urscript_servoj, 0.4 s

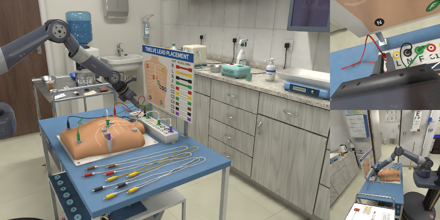R joints -2 71 57 0 13 0, 778 27 88, 62 2 -79, 4 -100 0, 11. Torso joints 577. Base. Camera 103 -1300 563, 51 79 -32, 84 -55 -1
servoj([-0.0374, 1.2445, 0.9984, -0.0027, 0.2311, 0.0030])
rq_move(230)
set_torso([0.577])
set_base([0.000, 0.000, 0.0000])

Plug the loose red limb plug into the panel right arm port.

servoj([-0.0381, 1.2614, 0.9861, -0.0024, 0.2283, 0.0043])
rq_move(254)
